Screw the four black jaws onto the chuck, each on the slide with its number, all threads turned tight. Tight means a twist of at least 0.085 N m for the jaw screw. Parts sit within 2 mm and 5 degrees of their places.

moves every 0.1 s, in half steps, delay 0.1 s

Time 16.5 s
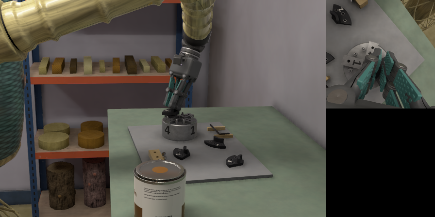C517 R508602605469590470428499569010e510502513

R500508500
hold
hold
R500502500500500500510
R500502500500500500506
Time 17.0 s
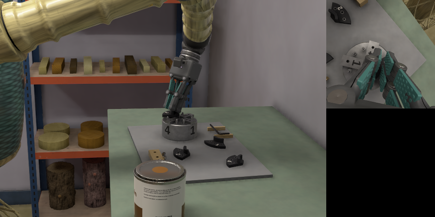C517 R508603605469590470428499569010e510503513

hold
hold
R498494500
R498486500
R502476492500496498500
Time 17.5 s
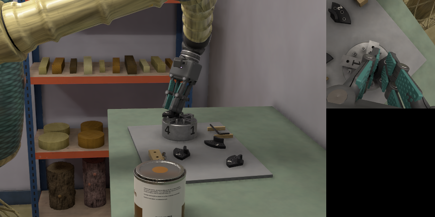C517 R508603605469590470428498569016e510503513

R504464476500486498500
R508466452500470500503
R514480424500454500500
R518494404498442500500
R522500394498436500500
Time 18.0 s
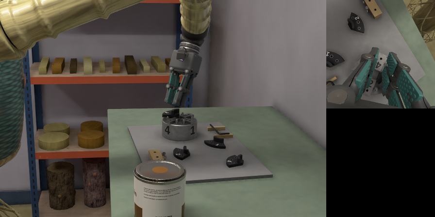C517 R509596595477591465415499553019e509497505

R522512394498432500500
R522530396500432498500
R520544406500440498503
R516552422498450500500
R510546450498466500500
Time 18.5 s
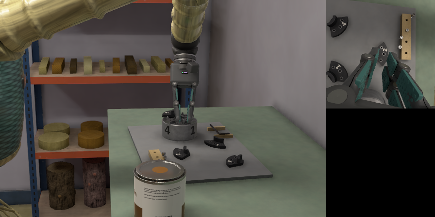C517 R515602568502591458400500496021e508496484

R504530478498484500500
R502514496500494500500
hold
hold
hold
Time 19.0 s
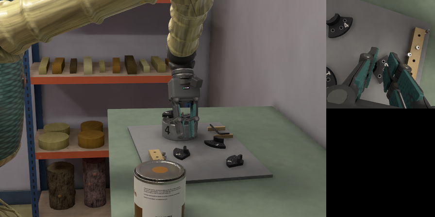C517 R517609561508591459402500479022e508498479

R498504500
R496508500
R498518500
R500528500
R500534500
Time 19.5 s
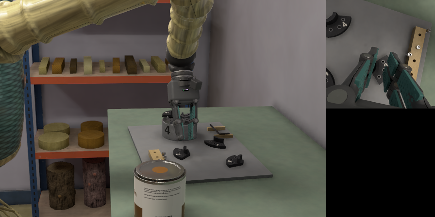C517 R517611560508591459402500479022e509499479

R500532500
R498522500500500498500
R498512500
hold
hold
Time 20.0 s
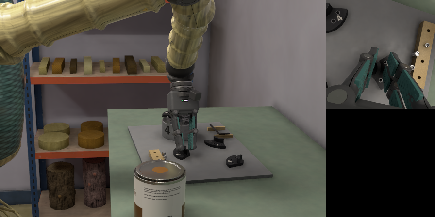C517 R517618560509591459402500479022e510503482

R500498500500500500485
hold
hold
hold
hold
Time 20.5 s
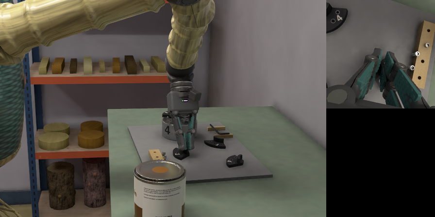C517 R517618560509591459402500479010e510503481

R500500502500500500497
hold
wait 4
R500492500
R500480500
R498452500
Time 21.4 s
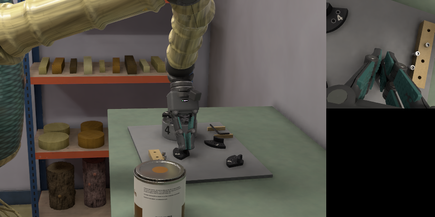C517 R517618560509591459402500479010e510502482

R498426502500502500500
R498410510500514500500e482460486
R498414518500530500500
R500440528500552502500
R500466538500568502500
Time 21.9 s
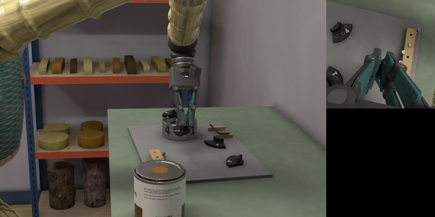C517 R516599562505591458400501490010e506493478

R500486544500576500500
R498494546500580500500
R494498548500580500500
R494500548500580500500
R496502550502580500500
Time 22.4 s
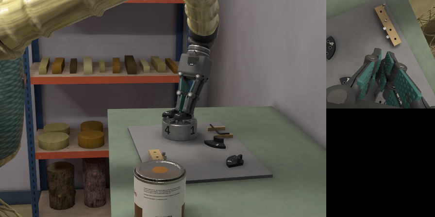C517 R516595574476591465418500557010e507493486

R496500552502580500500
R496498552502578500500
R494498554502578500500
R496498558502580500497
R496500558500580500500
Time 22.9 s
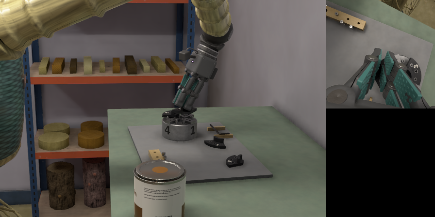C517 R515595588459591490478500597010e507494487

R498500558500580500497
R498500560502580498497
R500504556502574498497e490478502
R500508550502566498500e498498494
R502508534502546500497e502506494
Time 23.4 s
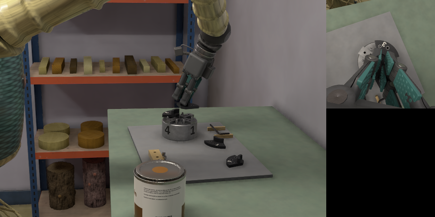C517 R514595603463591520549501587010e505489489

R502506516502524500497e500500498
R500502506502508498497e498496500
R498500502502502498497
R498498500500500500497
R500500500500500500497
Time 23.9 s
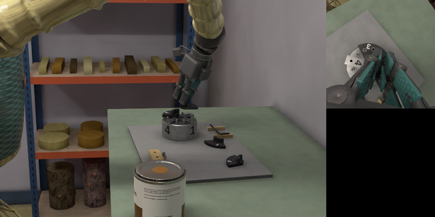C517 R515597608469591529567500574010e505489488

R500500500500500500497
R498498500500500500497
R498496500500500498497
R498498502500500498497
R498498500500500500497
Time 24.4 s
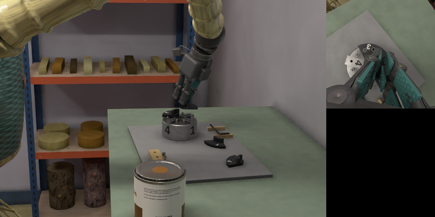C517 R515597608469591529568500574010e505489488

R500498500500500500497
R500498500500500500497
R498500500500500500497
R498502500500500500497
R500506500500498500497
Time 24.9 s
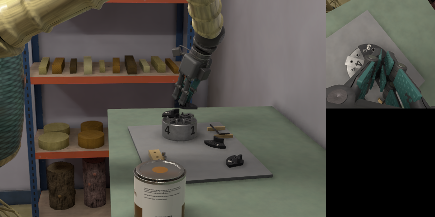C517 R514597608469591529568500574010e505489488

R502508500500498500497
R500510500500500500497
R500510500500500500497
R498508500500500500497
R500508500500500500497
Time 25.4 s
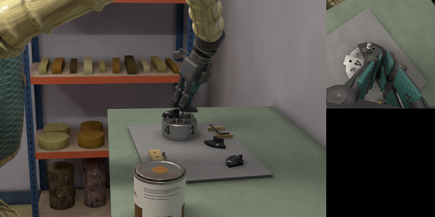C517 R515599608468591528567500574010e506490489

R500510500500500500497
R500510500500500500497
R500508502500500500497
R500508502500500500497
R498510500500500500497
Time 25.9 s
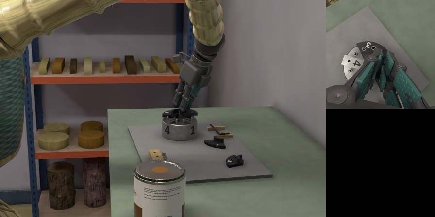C517 R515602609468590528567500574010e507492490

R498508500
hold
R500500500
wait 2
R500502500500500500510
R500502500500500500506
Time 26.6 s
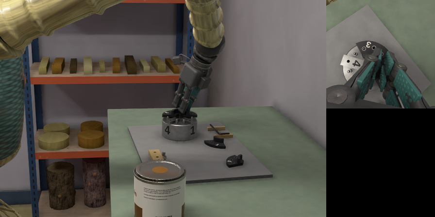C517 R515603608468590528567500574010e507493490

hold
hold
R498494500
R498486500
R506476496
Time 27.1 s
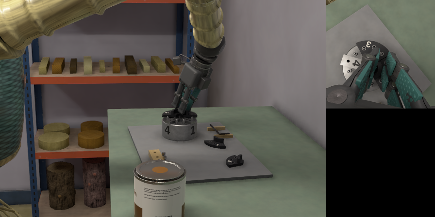C517 R515603608468590528567500574016e507493490

R518464486
R536466470500498498503
R556482450500494498500
R570506438500494500500
R578528434500494502500
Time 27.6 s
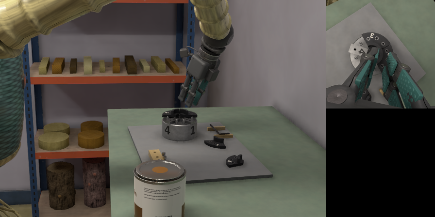C517 R522596602468591528566500576019e506491483

R574546438498494500503
R558556450498494500500
R538548468
R518530484
R506514496500500498500
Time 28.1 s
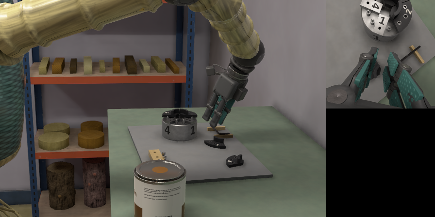C517 R539607587466590526562501579022e509503476

hold
hold
hold
hold
hold
hold
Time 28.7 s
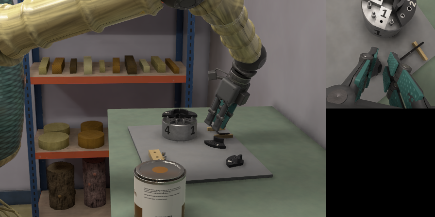C517 R540609587467591526562500579022e510504475

hold
R500500502
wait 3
R500502500
R500506498
R500518500
R500528500
R500534500
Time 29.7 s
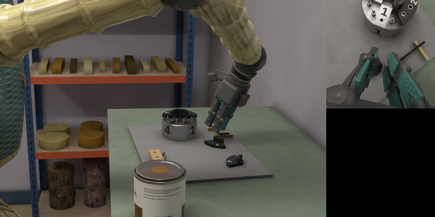C517 R540611587467591526562500579022e510505476

R500532500
R500524500
R500512500
hold
hold
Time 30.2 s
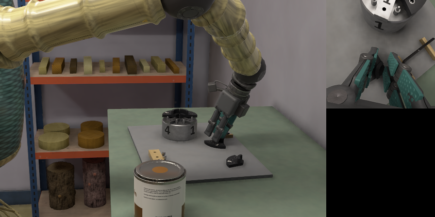C517 R540618587467591526562500579022e511509477

R500500500500500500485
hold
hold
hold
hold
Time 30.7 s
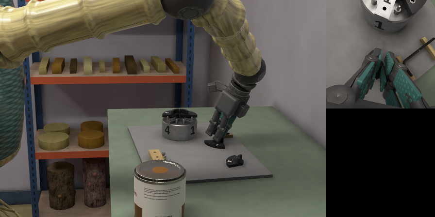C517 R540618587466591526562500579010e511509477

R500498502500500498497
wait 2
R498500500500500500497
R498500500500500500497
R500500500500500500497
R500500500500500500497
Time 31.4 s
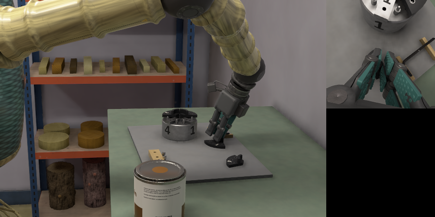C517 R540618587467591526562500579010e511508477

R500500500500500500497
R500500500500500500497
R500500500500500500497
R500500500500500500497
R500500500500500500497
R500496500500500500497
R500490500500500500497
R500470500500500500497
R498446500500500500497
R498424500500498500497
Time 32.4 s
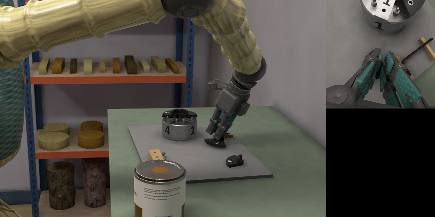C517 R540616587467591526562500579010e511507476

R496414502500498500497
R494420504500492500497
R486444508500478500497
R476468514500460500497
R466486520500444500497
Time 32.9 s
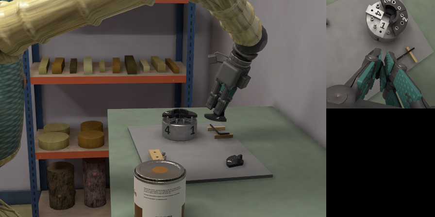C517 R539596587465591524555500583010e507499475

R458498522498432500497
R456500522498426500497
R456498522500426500497
R456500520500426500497
R456500518498426500497
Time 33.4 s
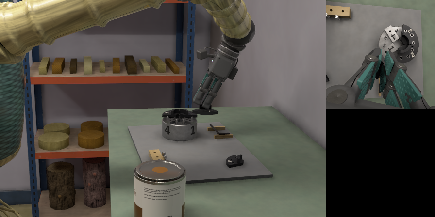C517 R528595592458591499497500600010e510501488

R458500518498426500497
R460502518500430500497
R464508514500436500497
R474510508500450500497
R486506506500470500497
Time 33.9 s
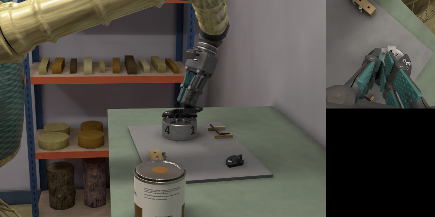C517 R518596597468591473436500577010e511502502

R494502502500488500497
R498500500500498500497
R498500500500500500497
R500498500500500500497
R500498502500500500497
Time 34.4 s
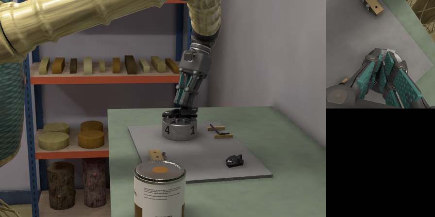C517 R516597597472591469426500567010e511502504

R500502502498500500497
R498506502498500498497
R498508502498500498497
R498508504498498498497
R498510502498498498497
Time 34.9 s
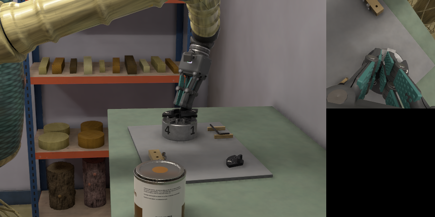C517 R515598598473591468426501567010e511502506

R498510502500500498497
R500510500500500498497
R500508498500500500497
R500508500500500500497
R500508500500500500497
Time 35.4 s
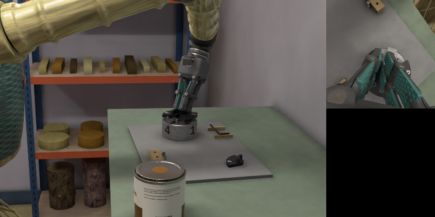C517 R515601598474591467425502566010e511503507

R500510500
R500510500
R500506502
hold
hold
R500502500500500500506
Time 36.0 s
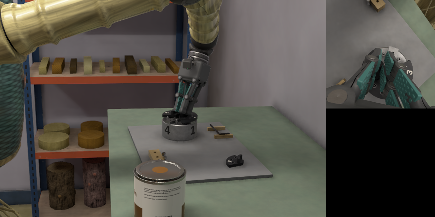C517 R515603598474591467425502566010e511504508

hold
hold
hold
R498498500
R498490500
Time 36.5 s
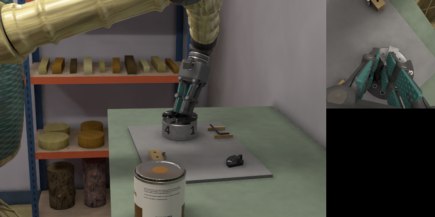C517 R515604598474591467425502566016e511505508

R502480498
R510468486502498500500
R522462468502494500503
R540472442500486500503
R554488422500482502500
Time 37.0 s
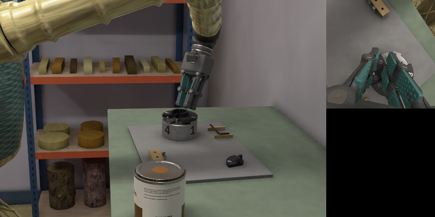C517 R519597593475591467423502564019e510501503

R564496410500480502500
R566500406500478500500
R566500406498476500500
R566502406498476500503
R566518408500478500500
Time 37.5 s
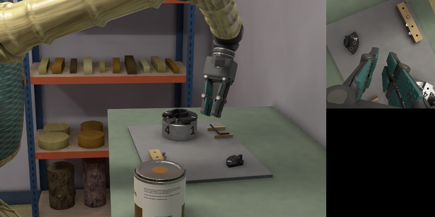C517 R536596569481591463412501547021e510501486

R564536410500478500500
R556550422498482500500
R544554440498486500500
R526542466500490500500
R510526488
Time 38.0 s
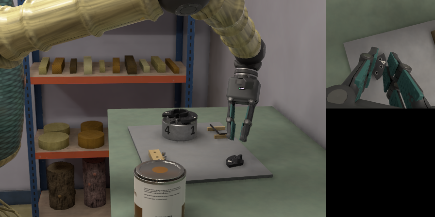C517 R551607548486591460405500532022e510506472

R502510498
hold
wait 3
R498498502
hold
hold
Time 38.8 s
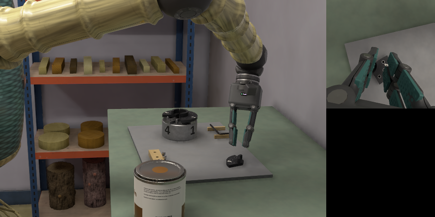C517 R552609547487591460405500531022e510508471

hold
R500502502
R500508502
R500520502
R500530500e506520500
R500534500e508524502
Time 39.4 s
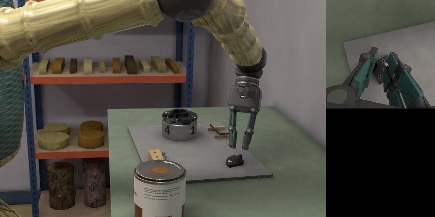C517 R552612548487591460405500531022e511509472

R498534500
R498522502
R498510502
R500504500
hold
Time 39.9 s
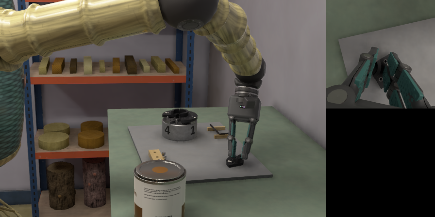C517 R552618548487591460405500531022e512513473

R500500500
R498500500500500500485
R498498502
hold
hold
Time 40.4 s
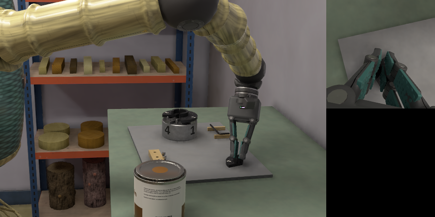C517 R552618548487591460405500531010e512513473

hold
R500498500500500500497
R500498500500500500497
R500500500500500500497
R498500500500500500497
hold
R500498502500500500497
R500498502498500500497
R500500500498500500497
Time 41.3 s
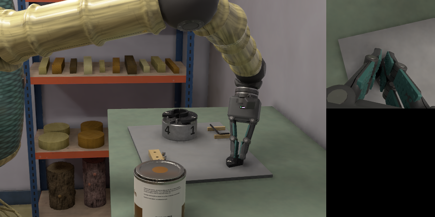C517 R552618548487591460405500531010e512513473

R498500500500500500497
R498498500500500500497
R500492500500500500497
R500482502500500500497
R498458502500500500497
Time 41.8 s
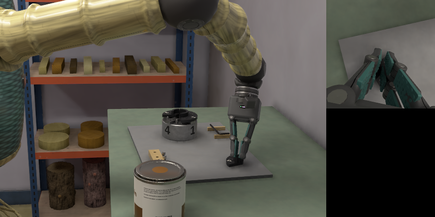C517 R552618547487591460405500531010e512513473

R496434504500498500497
R490416512500492498497
R478416526500484500497
R462432552500468500497
R444454572500454500497
